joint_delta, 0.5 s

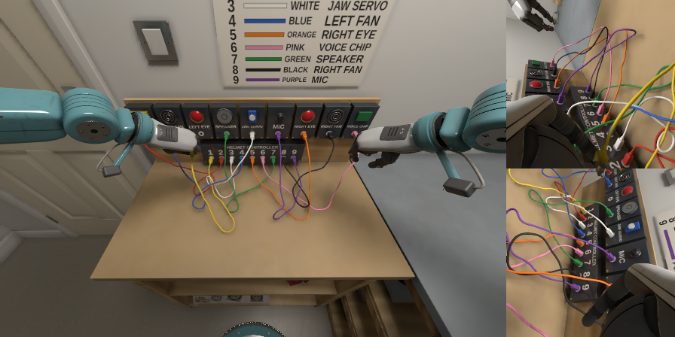R joints 138 73 -122 129 76 -49 -2, 491 -272 196, 35 -24 -91, 57 82 -1, 11, tips 15 28 124, 15 66 126, 6 43 74. L joints 133 53 -128 116 86 -24 -29, 551 173 175, 57 7 -82, -11 99 0, 0, tips 15 -41 123, 16 -61 127, 6 -36 72. Torso joints 238. Base. Head 0 46. Camera 177 0 494, 70 0 -72, 0 -100 0

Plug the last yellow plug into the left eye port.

R504501503501505496498499t500500500i500500500m500500500 L356480646340762439126500t504476488i504524491m500499499 T497 E501500
